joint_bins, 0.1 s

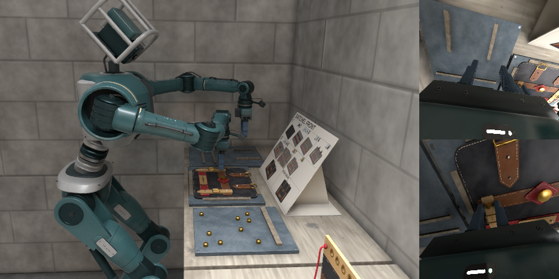R joints 73 -5 -85 73 -108 91 77, 428 108 30, 0 0 -100, 1 -100 0, 24. L joints 94 44 -94 77 93 -89 33, 548 279 129, 0 -1 -100, 0 -100 1, 48. Torso joints 321. Base. Camera 289 -1296 539, 6 96 -27, 100 -6 2

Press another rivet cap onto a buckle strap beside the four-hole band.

130 133 130 136 130 131 130 55 128 128 128 128 128 128 128 112 128 128 128 128
